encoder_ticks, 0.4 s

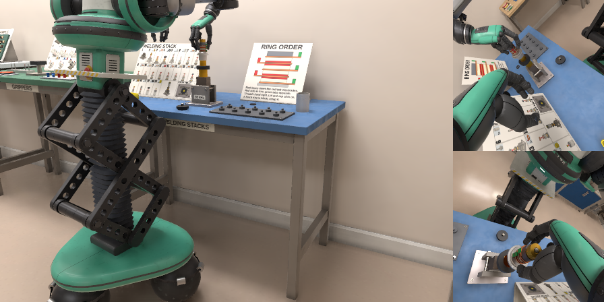R joints 103 17 -92 65 129 -109 -113, 470 -46 1007, 0 0 -100, -98 22 0, 40, tips 15 19 125, 24 74 126, 7 74 126, -10 40 66, -21 39 59. L joints 74 61 -49 101 113 -90 -50, 455 216 1040, 0 0 -100, 0 100 0, 36, tips 15 -21 124, 24 -73 126, 6 -72 125, -10 -40 66, -21 -39 60. Torso joints 241. Base. Camera -790 -1147 1049, 76 58 -30, 61 -79 -1
3223,2240,1002,2784,3514,807,764,40,15,19,125,24,74,126,7,74,126,-10,40,66,-21,39,59,2895,2745,1493,3193,3330,1027,1478,36,15,-21,124,24,-73,126,6,-72,125,-10,-40,66,-21,-39,60,241,0,0,2048

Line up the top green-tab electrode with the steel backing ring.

3230,2263,1016,2802,3531,833,838,32,15,24,125,24,69,126,7,69,126,-10,40,66,-21,39,58,2895,2745,1493,3193,3330,1027,1477,36,15,-21,124,24,-73,126,6,-72,125,-10,-40,66,-21,-39,60,241,0,0,2048
